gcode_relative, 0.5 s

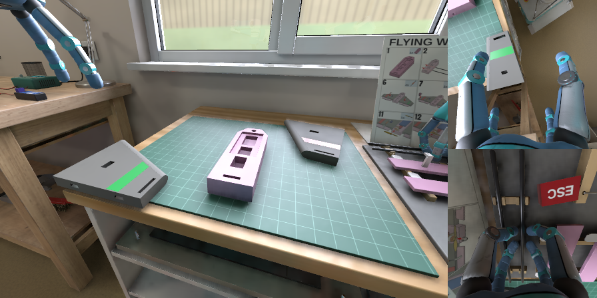R 563 -465 25, 1 0 -100, -50 87 0, 24, tips 0 -19 123, 19 0 123, 0 18 123, -18 0 123. L 398 253 199, 0 0 -100, -97 -23 0, 126, tips 0 73 123, 73 0 123, 0 -73 123, -73 0 123. Base. Head 3 28. Camera 168 4 233, 88 4 -46, 5 -100 0

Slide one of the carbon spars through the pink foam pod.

T1 G91 G1 X0.0 Y0.0 Z0.0 A0.0 B-0.2 C0.0 S10.6
T1 M100 (thumb) 0.0 9.0 -0.1
T1 M100 (index) -7.7 0.0 -0.3
T1 M100 (middle) 0.0 -6.5 0.1
T1 M100 (ring) 7.3 0.0 0.2
